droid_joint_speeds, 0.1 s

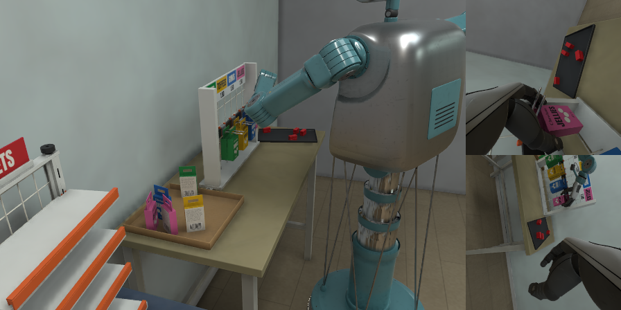R joints 39 101 -81 120 -37 -6 71, 358 -438 152, 44 -28 -85, 59 80 4, 24, tips 15 20 124, 15 74 126, 6 43 74. L joints 54 18 -56 85 29 -59 -15, 600 65 176, 44 26 -86, -50 86 0, 70, tips 15 -4 125, 24 -89 126, 7 -89 125. Torso joints 375. Base. Camera -626 1159 703, 72 -57 -40, -63 -78 -4

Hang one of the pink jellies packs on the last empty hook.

[-0.02, 0.00, 0.03, 0.00, 0.02, 0.00, -0.01, 0.75, 0.000, 0.000, 0.000, 0.000, 0.000, 0.000, 0.000, 0.000, 0.000, -0.17, -0.02, -0.06, 0.51, -0.30, -0.35, 0.33, 0.26, 0.000, 0.000, 0.000, 0.000, 0.000, 0.000, 0.000, 0.000, 0.000, 0.000, 0.000, 0.000, 0.00]
